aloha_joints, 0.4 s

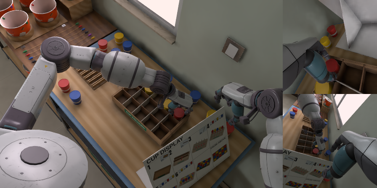R joints 140 73 -78 105 112 -80 -14, 653 -359 390, 0 0 -100, 64 77 0, 48, tips 22 11 153, 22 104 155, 8 55 93. L joints 131 18 -105 93 85 -41 18, 744 -190 82, 0 0 -100, -47 88 0, 31, tips 22 -22 153, 22 -92 155, 9 -55 82. Torso joints 333. Camera 112 -285 1169, 49 24 -84, 48 -88 2
[2.279, 0.309, -1.841, 1.625, 1.479, -0.707, 0.315, 0.26, 0.022, -0.022, 0.153, 0.022, -0.092, 0.155, 0.009, -0.055, 0.082, 2.449, 1.279, -1.360, 1.829, 1.956, -1.388, -0.243, 0.41, 0.022, 0.011, 0.153, 0.022, 0.104, 0.155, 0.008, 0.055, 0.093, 0.333]

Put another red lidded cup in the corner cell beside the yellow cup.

[2.278, 0.309, -1.841, 1.624, 1.481, -0.709, 0.313, 0.25, 0.022, -0.022, 0.153, 0.022, -0.092, 0.155, 0.009, -0.055, 0.081, 2.439, 1.235, -1.352, 1.729, 1.945, -1.409, -0.286, 0.41, 0.022, 0.011, 0.153, 0.022, 0.105, 0.155, 0.008, 0.055, 0.092, 0.333]
